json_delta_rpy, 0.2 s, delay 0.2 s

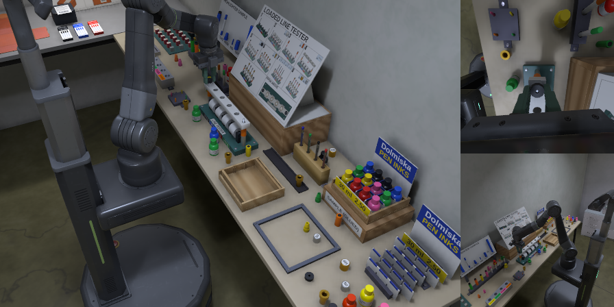R 440 244 149, 0 0 -100, 100 9 0, 24. Base. Camera -170 -1174 1088, 33 68 -65, 89 -45 -1

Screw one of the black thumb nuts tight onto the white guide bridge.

{"arm": {"position": {"x": -0.1, "y": 0.5, "z": -0.1}, "rotation": {"roll": -0.1, "pitch": -0.1, "yaw": -23.4}, "grip": 0.17}}
